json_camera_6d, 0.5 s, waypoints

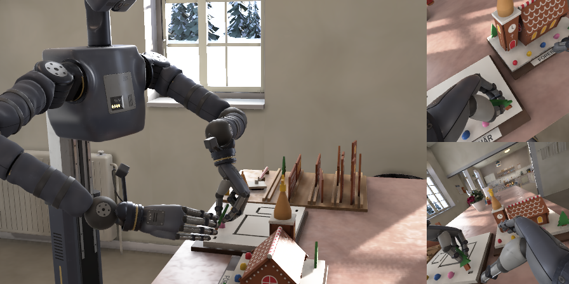R -45 185 1280, 58 27 77, 81 -9 -58, 96, tips 15 -12 123, 21 106 124, 4 106 125, -13 107 122, -28 104 102. L 25 195 1417, -40 92 7, -88 -40 27, 1, tips 15 -37 124, 24 -55 125, 6 -52 126, -10 -43 56, -22 -42 51. Base. Camera 1480, -2 -98 -22
{"right": {"position": [-0.045, 0.185, 1.280], "rotation": [0.090, -0.957, 0.275, 0.809, -0.091, -0.581], "gripper": 0.096, "thumb": [0.015, -0.012, 0.123], "index": [0.021, 0.106, 0.124], "middle": [0.004, 0.106, 0.125], "ring": [-0.013, 0.107, 0.122], "little": [-0.028, 0.104, 0.102]}, "left": {"position": [0.025, 0.195, 1.417], "rotation": [-0.273, -0.048, -0.961, -0.877, -0.399, 0.269], "gripper": 0.001, "thumb": [0.015, -0.037, 0.124], "index": [0.024, -0.055, 0.125], "middle": [0.006, -0.052, 0.126], "ring": [-0.010, -0.043, 0.056], "little": [-0.022, -0.042, 0.051]}, "base": [0.000, 0.000, 0.000]}

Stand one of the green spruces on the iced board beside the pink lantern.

{"right": {"position": [-0.045, 0.185, 1.281], "rotation": [0.089, -0.957, 0.275, 0.809, -0.092, -0.581], "gripper": 0.096, "thumb": [0.015, -0.012, 0.123], "index": [0.021, 0.106, 0.124], "middle": [0.004, 0.106, 0.125], "ring": [-0.013, 0.107, 0.122], "little": [-0.028, 0.104, 0.102]}, "left": {"position": [0.023, 0.199, 1.416], "rotation": [-0.331, -0.039, -0.943, -0.851, -0.419, 0.316], "gripper": 0.000, "thumb": [0.015, -0.053, 0.118], "index": [0.021, -0.046, 0.122], "middle": [0.005, -0.041, 0.120], "ring": [-0.011, -0.043, 0.056], "little": [-0.022, -0.042, 0.051]}, "base": [0.000, 0.000, 0.001]}
